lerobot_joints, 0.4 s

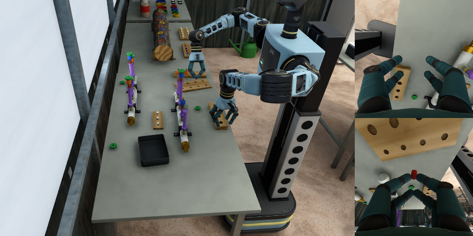R joints 81 85 -94 116 -72 67 23, 390 -284 108, -1 44 -90, -100 -1 1, 8, tips 19 -12 131, 19 12 130, -19 6 128, -19 -7 129. L joints 116 47 -125 135 -88 67 97, 331 146 117, 0 0 -100, 97 26 0, 46, tips 18 31 131, 19 -31 131, -19 -31 131, -19 31 131. Torso joints 691. Base. Camera 637 1142 904, -8 -79 -61, -100 8 2
{"right_j1.pos": 80.8, "right_j2.pos": 85.4, "right_j3.pos": -93.6, "right_j4.pos": 115.5, "right_j5.pos": -72.1, "right_j6.pos": 67.2, "right_j7.pos": 23.3, "right_grip.pos": 7, "right_thumb_x.pos": 18.8, "right_thumb_y.pos": -12.1, "right_thumb_z.pos": 130.5, "right_index_x.pos": 18.6, "right_index_y.pos": 11.9, "right_index_z.pos": 130.2, "right_middle_x.pos": -18.6, "right_middle_y.pos": 6.4, "right_middle_z.pos": 128.4, "right_ring_x.pos": -18.6, "right_ring_y.pos": -7.1, "right_ring_z.pos": 128.9, "left_j1.pos": 116.5, "left_j2.pos": 46.8, "left_j3.pos": -125.1, "left_j4.pos": 134.8, "left_j5.pos": -87.7, "left_j6.pos": 67.1, "left_j7.pos": 96.9, "left_grip.pos": 41, "left_thumb_x.pos": 18.3, "left_thumb_y.pos": 31.0, "left_thumb_z.pos": 130.6, "left_index_x.pos": 18.6, "left_index_y.pos": -30.7, "left_index_z.pos": 130.9, "left_middle_x.pos": -18.6, "left_middle_y.pos": -30.8, "left_middle_z.pos": 130.9, "left_ring_x.pos": -18.6, "left_ring_y.pos": 30.8, "left_ring_z.pos": 131.0, "t1.pos": 690.9, "forward.pos": 0.0, "left.pos": 0.0, "turn_left.pos": 0.0}

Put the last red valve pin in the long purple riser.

{"right_j1.pos": 91.9, "right_j2.pos": 67.4, "right_j3.pos": -93.7, "right_j4.pos": 103.5, "right_j5.pos": -68.0, "right_j6.pos": 73.3, "right_j7.pos": 32.2, "right_grip.pos": 0, "right_thumb_x.pos": 18.9, "right_thumb_y.pos": -9.1, "right_thumb_z.pos": 129.5, "right_index_x.pos": 18.6, "right_index_y.pos": 5.6, "right_index_z.pos": 127.9, "right_middle_x.pos": -18.6, "right_middle_y.pos": 5.4, "right_middle_z.pos": 128.4, "right_ring_x.pos": -18.6, "right_ring_y.pos": -6.1, "right_ring_z.pos": 128.9, "left_j1.pos": 116.3, "left_j2.pos": 46.8, "left_j3.pos": -125.2, "left_j4.pos": 134.8, "left_j5.pos": -87.9, "left_j6.pos": 66.9, "left_j7.pos": 97.0, "left_grip.pos": 41, "left_thumb_x.pos": 18.3, "left_thumb_y.pos": 31.2, "left_thumb_z.pos": 130.6, "left_index_x.pos": 18.6, "left_index_y.pos": -30.6, "left_index_z.pos": 130.9, "left_middle_x.pos": -18.6, "left_middle_y.pos": -30.8, "left_middle_z.pos": 130.8, "left_ring_x.pos": -18.6, "left_ring_y.pos": 30.8, "left_ring_z.pos": 131.0, "t1.pos": 692.2, "forward.pos": 0.0, "left.pos": 0.0, "turn_left.pos": 0.0}
